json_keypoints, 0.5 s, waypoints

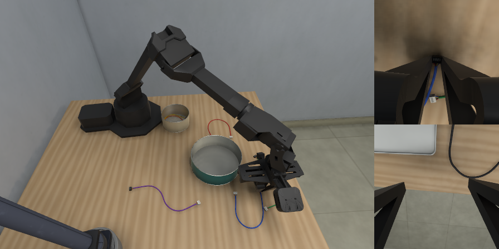R 395 -471 197, -3 -5 -100, -5 100 -5, 66. L 422 102 13, 0 0 -100, 100 -4 0, 9. Camera 193 -163 564, 8 70 -70, 99 -13 -2
{"right": {"points": [398.3, -465.0, 316.7, 396.8, -514.2, 199.1, 392.4, -428.4, 194.7]}, "left": {"points": [422.9, 102.0, 133.3, 436.9, 101.2, 13.3, 408.0, 102.4, 13.4]}}

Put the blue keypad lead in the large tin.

{"right": {"points": [398.3, -465.1, 316.7, 396.8, -514.1, 199.0, 392.4, -428.3, 194.7]}, "left": {"points": [421.1, 103.7, 139.2, 428.8, 105.0, 19.0, 408.8, 105.8, 19.4]}}
